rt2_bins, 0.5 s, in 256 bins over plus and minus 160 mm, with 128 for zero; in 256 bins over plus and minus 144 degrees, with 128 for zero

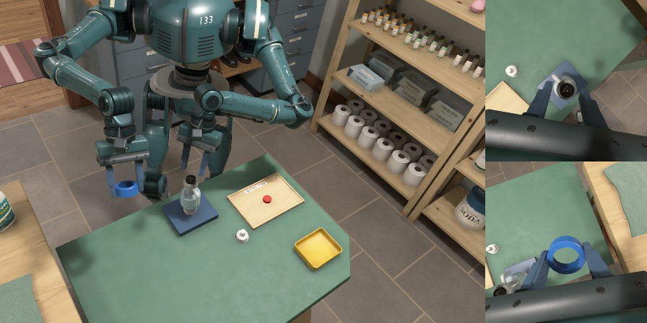R 646 -77 294, 44 11 -89, 45 -88 12, 52. L 497 67 221, 36 -13 -92, -34 -94 -1, 44. Base. Camera 1240 127 1038, -69 7 -72, -2 99 11

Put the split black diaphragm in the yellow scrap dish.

0 128 128 128 128 128 128 156 127 125 120 128 128 128 154 128 128 128
